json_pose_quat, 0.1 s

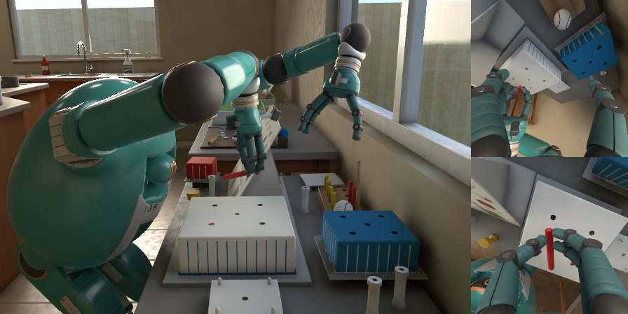R 388 -15 194, 4 13 -99, 63 -77 -8, 7, tips 0 -12 145, 12 12 146, -12 12 146. L 561 80 271, -20 -38 -90, 88 -47 0, 126, tips 0 72 145, 12 -71 147, -12 -71 147. Base. Camera 623 -939 474, -27 93 -26, 96 28 -2
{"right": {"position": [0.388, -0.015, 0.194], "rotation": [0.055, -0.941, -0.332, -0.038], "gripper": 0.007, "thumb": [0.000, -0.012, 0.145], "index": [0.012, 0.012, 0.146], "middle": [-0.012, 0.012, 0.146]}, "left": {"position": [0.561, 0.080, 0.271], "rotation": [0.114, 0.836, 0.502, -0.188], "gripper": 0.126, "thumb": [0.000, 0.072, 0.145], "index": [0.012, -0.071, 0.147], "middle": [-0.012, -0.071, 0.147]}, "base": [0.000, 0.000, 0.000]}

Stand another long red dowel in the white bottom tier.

{"right": {"position": [0.405, -0.016, 0.205], "rotation": [0.132, -0.934, -0.316, -0.104], "gripper": 0.000, "thumb": [0.000, -0.004, 0.142], "index": [0.012, 0.005, 0.144], "middle": [-0.012, 0.006, 0.144]}, "left": {"thumb": [0.000, 0.073, 0.145]}}
